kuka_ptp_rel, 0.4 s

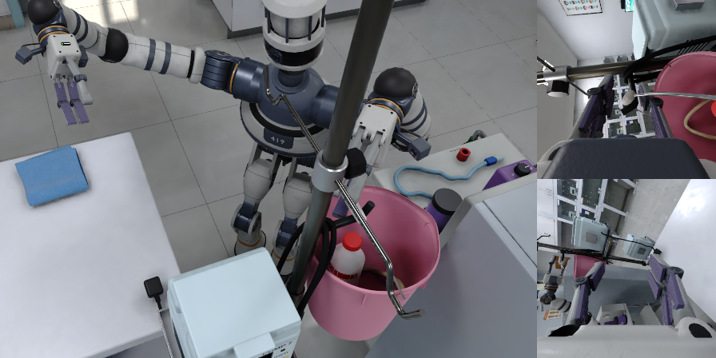R joints 138 61 112 67 -56 -81 -136, 488 -307 1243, 61 70 -37, 2 -48 -88, 70. L joints 149 25 111 46 -115 -63 -77, 611 246 1414, 99 -7 -11, -10 10 -99, 40. Torso joints 402. Camera 1047 254 1966, -60 -16 -78, -37 93 8

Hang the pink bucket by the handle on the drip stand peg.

R: PTP_REL {A1 -0.12, A2 -0.04, A3 -0.03, A4 -0.12, A5 0.02, A6 0.02, A7 -0.12}
L: PTP_REL {A1 5.12, A2 9.42, A3 1.15, A4 19.75, A5 1.44, A6 -11.90, A7 8.82}
L: GRIP(63.2)
